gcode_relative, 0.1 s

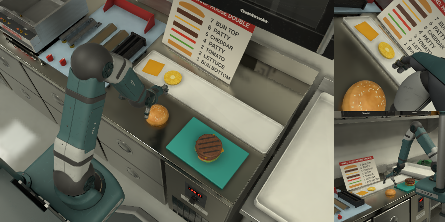R 509 83 89, 1 0 -100, 99 15 1, 96, tips 16 -23 117, 22 117 118, 4 118 119. Base. Camera -46 -446 1207, 42 35 -84, 61 -79 -3

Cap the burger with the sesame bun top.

G91 G1 X0.0 Y-0.6 Z-9.9
